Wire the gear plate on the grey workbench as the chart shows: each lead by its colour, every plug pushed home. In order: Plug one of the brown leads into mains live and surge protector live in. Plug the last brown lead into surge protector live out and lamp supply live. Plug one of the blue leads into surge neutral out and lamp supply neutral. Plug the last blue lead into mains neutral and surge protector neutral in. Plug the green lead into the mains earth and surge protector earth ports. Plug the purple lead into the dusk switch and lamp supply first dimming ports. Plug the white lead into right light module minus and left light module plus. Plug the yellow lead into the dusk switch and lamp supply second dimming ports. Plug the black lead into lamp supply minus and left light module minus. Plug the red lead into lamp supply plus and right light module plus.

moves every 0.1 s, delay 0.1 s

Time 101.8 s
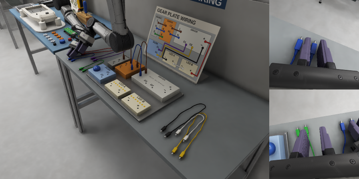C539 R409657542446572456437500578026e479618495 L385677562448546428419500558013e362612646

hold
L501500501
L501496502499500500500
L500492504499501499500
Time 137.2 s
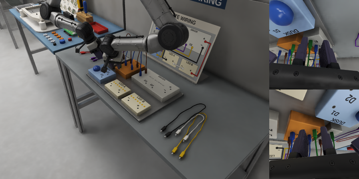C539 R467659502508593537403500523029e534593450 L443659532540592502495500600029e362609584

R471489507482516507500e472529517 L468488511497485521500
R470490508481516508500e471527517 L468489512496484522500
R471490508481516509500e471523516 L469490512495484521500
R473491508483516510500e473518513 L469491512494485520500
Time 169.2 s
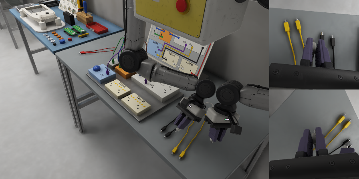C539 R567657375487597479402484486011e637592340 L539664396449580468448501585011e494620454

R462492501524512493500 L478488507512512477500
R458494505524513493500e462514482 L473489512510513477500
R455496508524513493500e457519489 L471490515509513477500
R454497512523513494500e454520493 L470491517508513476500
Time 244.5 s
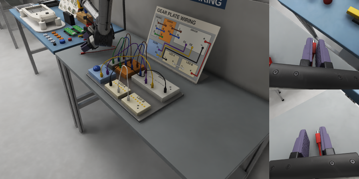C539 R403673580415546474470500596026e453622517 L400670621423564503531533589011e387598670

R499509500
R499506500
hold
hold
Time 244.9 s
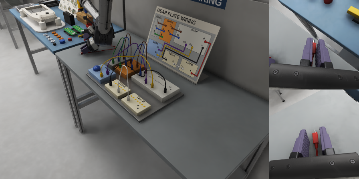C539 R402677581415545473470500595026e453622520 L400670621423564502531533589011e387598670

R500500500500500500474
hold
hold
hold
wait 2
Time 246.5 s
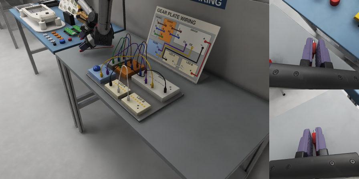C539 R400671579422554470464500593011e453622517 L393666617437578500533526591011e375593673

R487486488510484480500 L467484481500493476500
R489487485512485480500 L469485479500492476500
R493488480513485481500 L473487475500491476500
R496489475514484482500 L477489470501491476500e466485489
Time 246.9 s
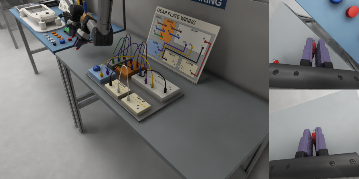C539 R395665575445576465446500584011e452621516 L380660610465593496530515594011e354582674

R499489469515484483500 L480492466501491476500
R502489465516484484500 L483494462500491476500
R505491462517484485500e519500481 L485496459500491476500
R507492461517485485500e522500481 L487497458500491477500
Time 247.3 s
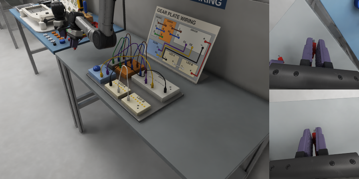C539 R394659561480595478425499566011e456622509 L369655594505600495519504598011e340578667

R509493460518485487500e523499479 L490497458500491478500
R508493459519484488500e523498479 L493497460500492480500
R508494459520484489500e523496478 L500497464500494485500
R508495462521485491500e518492467 L507498470500496490500
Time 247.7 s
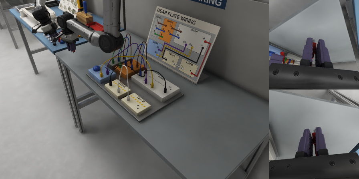C539 R398656543502600504411500546011e467621500 L365653575538593498506500600011e332584652

R507495465521485492500e513488458 L511500477
R504495468519486493500e511486458 L512501483
R503496478515490496500e509487466 L509500489
R503498487510494498500e506490475 L506500494
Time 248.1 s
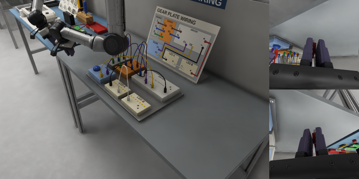C539 R401653527509593536403500525011e473617484 L369653564546589499502500600011e332590642

R501499495505497499500e503494487 L503500497
hold
R500500501
hold
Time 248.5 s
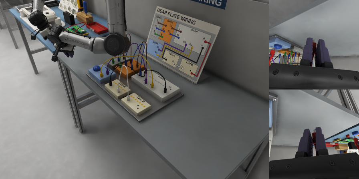C539 R402653524508589545402500519011e475614477 L370653562546589499502500600011e333592640

hold
hold
R500500500
hold
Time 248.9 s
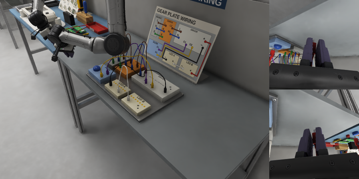C539 R402653524509589545402500519011e475614477 L370653562546589499502500600011e333592640

L500499500
R501496498e499498494 L501495499
R502490496e498494487 L502490496
R503481491e498490481 L502482491
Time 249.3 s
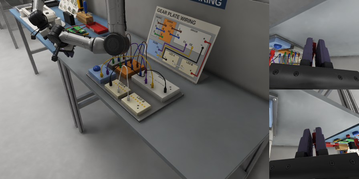C539 R402652524509589545402500519011e475613476 L370652562546589499502500600011e333592640

R504474489e499489480 L504475488
R504471487e497485475 L505471488
R504473488e496485475 L505472488
R503480491e498490485 L503479490
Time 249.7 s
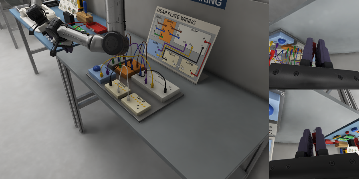C539 R403643520508589545402500519011e474608467 L372644559546589499502500600011e330591637

R502487495 L502487495
R501494499 L501494499
hold
R500500500
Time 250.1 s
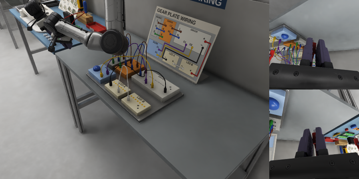C539 R404635517508589545402500519011e474605462 L373635555546589499502500600011e329591634

hold
R500500500
B500498500
B500494500
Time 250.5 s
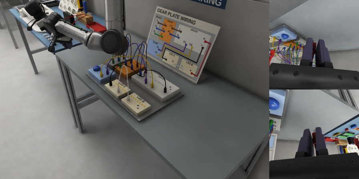C539 R404635517509589545402500519011e474605462 L373635555546589499502500600011e329591634

B500488500
B500480500
B500473500
B500466500
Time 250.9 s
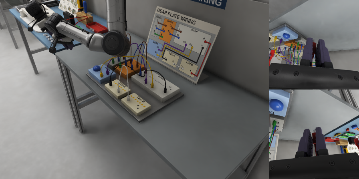C539 R407635513509589545402500519011e477605458 L376635552546589499502500600011e332591630

B500461500
B500455500
B500450500
B500445500
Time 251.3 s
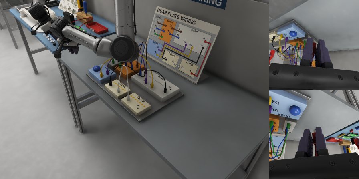C539 R418635500509589545402500519011e488605445 L387635538546589499502500600011e343591617

B500441500
B500437500
B500434500
B500432500
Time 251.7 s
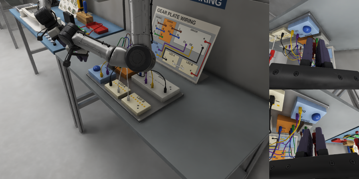C539 R435635480509589545402500519011e504605425 L403635518546589499502500600011e359591597

B500431500
B500430500
B500429500
B500429501
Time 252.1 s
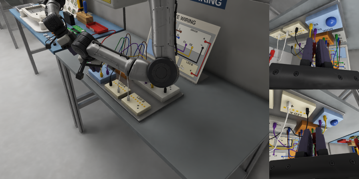C539 R454635456509589545402500519011e524605401 L423635494546589499502500600011e379591573

B500431501
B500433500
B500435500
B500438500
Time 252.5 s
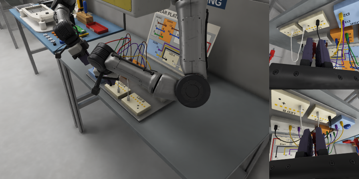C539 R474635432509589545402500519011e544605377 L442635470546589499502500600011e398591549

B500442500
B500447500
B500452500
B500457500
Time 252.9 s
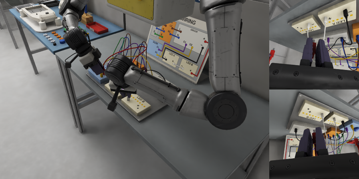C539 R490635411509589545402500519011e560605357 L459635450546589499502500600011e415591529

B500463500
B500469500
B500476500
B500483500
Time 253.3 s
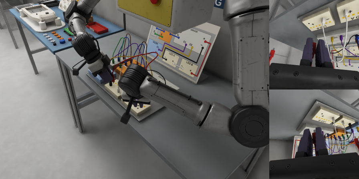C539 R501635398509589545402500519011e571605344 L470635437546589499502500600011e425591516

B500490500
hold
hold
R500500502
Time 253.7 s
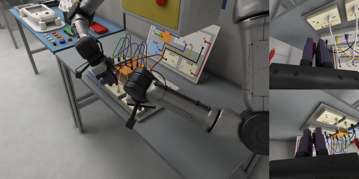C539 R504635394509589545402500519011e574605340 L473635433546589499502500600011e429591512

R503501504500498500500 L502502499500497500500
R507503509500496500500 L504504497500494500500
R513506517500493500500 L506507496500489500500
R518508524500491500500 L508509495500485500500
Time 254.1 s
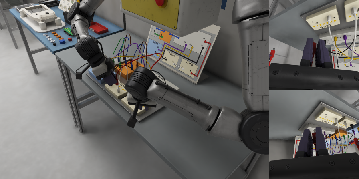C539 R505636397507589545401500516011e575606341 L473636433546589501497500600011e428592510

R522510530500489500500e525509521 L511511494500483500500
R524511533500487500500e529510526 L511511493500482500500
R524512534500487500500e530508526 L511511494500481500500
R524511533500487500500e530505526 L510511493500481500500
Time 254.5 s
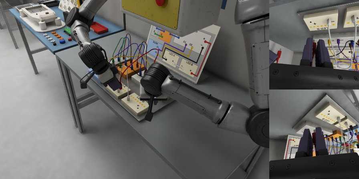C539 R514640409500589546400500500011e586610350 L478641430544589513472500596011e429595501

R524511534500487500500e531504528 L511512493500482500500
R525511534500487500500e532502529 L512512494500482500500
R525512534501487500500e532500530 L511511494500481500500
R524511534500487500500e532497531 L511511493500481500500
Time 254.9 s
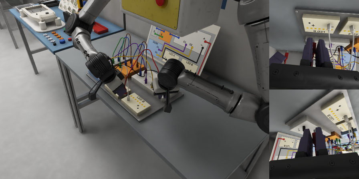C539 R525645424491589545402500480011e599611362 L482646427539589525446500584011e431598490

R524511534500487500500e532495533 L511511494500482500500
R524511534500487500500e531492533 L512511494500482500500
R524511535500488500500e530491533 L512512494500481500500
R523512534500488501500e528489533 L512512494499482500500
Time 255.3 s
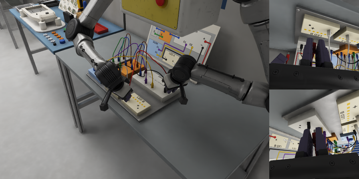C539 R536651440482589542408500460011e613609377 L487651425530589535424500565011e433601479

R519513533500489501500e522490532 L512512496499483500500
R514513531500491500500e514493531 L512512499500484500500
R506514527500495500500e505498527 L511514506500487500500
R499515523500498500500 L511516513500492500500
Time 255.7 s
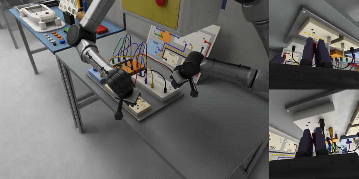C539 R544656454475589539416500446011e623605391 L493657423520589541410500543011e437602470

R496515518 L509518516500496500500
R497513511 L506517515
R498509503 L503512508
R499505500 L502507503
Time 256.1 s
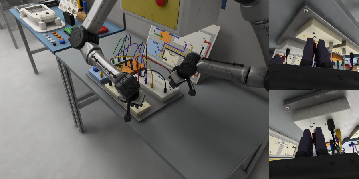C539 R543663462474589538417500444011e621607398 L497664429516589543406500535011e440605471

L500503500
R500501500 L500501500
hold
hold
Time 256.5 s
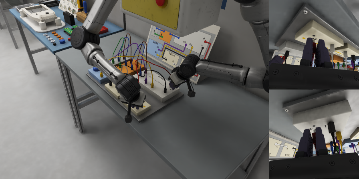C539 R543664462474589538417500444011e620607398 L497666430517589543407500535011e440605472

hold
hold
hold
L500500499
